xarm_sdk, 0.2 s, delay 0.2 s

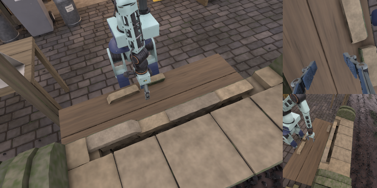R 355 -49 122, 1 1 -100, -100 3 -1, 78. Base. Camera 918 -203 919, -57 13 -81, 36 93 -10
arm.set_servo_cartesian([355.2, -49.3, 121.8, -179.4, 0.4, -91.5])
arm.set_gripper_position(478)
base.move(0.0, 0.0, 0.0)

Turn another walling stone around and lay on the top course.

arm.set_servo_cartesian([321.9, -19.2, 76.4, -179.5, 0.4, -91.6])
base.move(0.1, 0.0, 0.0)
